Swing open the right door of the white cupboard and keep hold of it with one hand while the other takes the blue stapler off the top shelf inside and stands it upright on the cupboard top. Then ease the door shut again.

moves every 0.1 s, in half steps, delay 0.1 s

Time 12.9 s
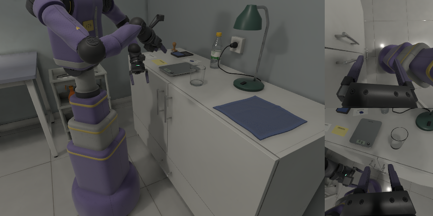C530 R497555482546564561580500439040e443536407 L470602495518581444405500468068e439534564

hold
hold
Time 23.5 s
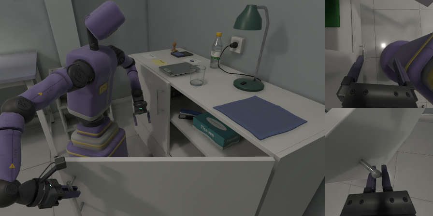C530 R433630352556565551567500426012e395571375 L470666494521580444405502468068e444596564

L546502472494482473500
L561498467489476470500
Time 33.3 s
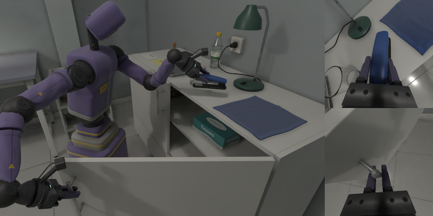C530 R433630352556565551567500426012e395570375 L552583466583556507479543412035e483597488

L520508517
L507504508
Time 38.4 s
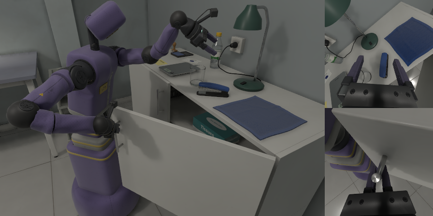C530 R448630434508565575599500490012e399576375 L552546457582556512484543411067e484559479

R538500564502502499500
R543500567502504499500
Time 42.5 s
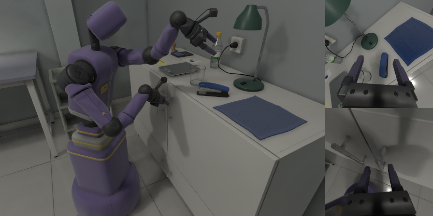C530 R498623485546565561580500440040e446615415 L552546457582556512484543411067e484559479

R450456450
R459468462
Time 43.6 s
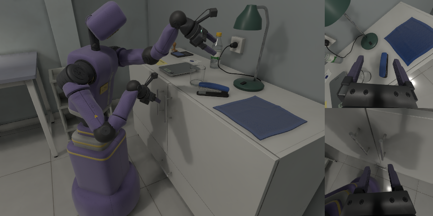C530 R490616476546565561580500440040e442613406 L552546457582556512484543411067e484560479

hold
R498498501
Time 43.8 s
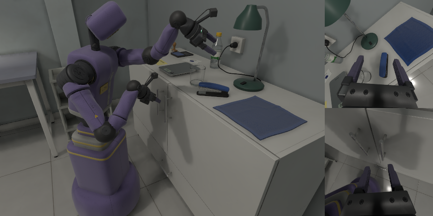C530 R490616476546565561580500440040e442613407 L552546457582556512484543411067e484560479

hold
hold
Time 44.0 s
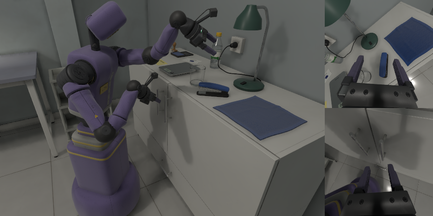C530 R490616476546565561580500440040e442613407 L552546457582556512484543411067e484560479

hold
hold
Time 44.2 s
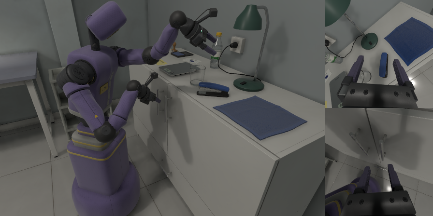C530 R490616476546565561580500440040e442613407 L552546457582556512484543411067e484560479

hold
hold
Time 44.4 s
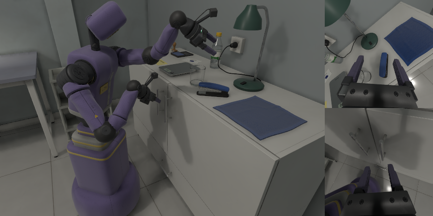C530 R490616476546565561580500440040e442613407 L552546457582556512484543411067e484560479

done
